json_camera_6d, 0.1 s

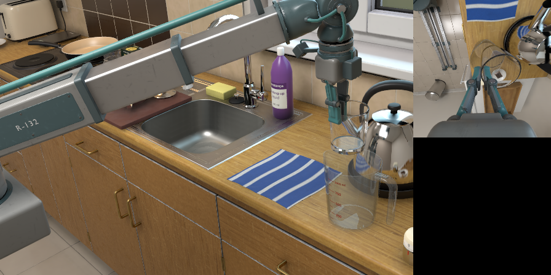R 263 -46 1053, 14 87 48, 76 -40 51, 5. Camera 1615, -10 -89 -45
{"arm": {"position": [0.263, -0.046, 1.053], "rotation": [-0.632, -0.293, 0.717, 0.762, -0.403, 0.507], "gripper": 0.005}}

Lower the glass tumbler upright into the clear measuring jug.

{"arm": {"position": [0.272, -0.038, 1.040], "rotation": [-0.632, -0.289, 0.719, 0.761, -0.407, 0.505], "gripper": 0.000}}
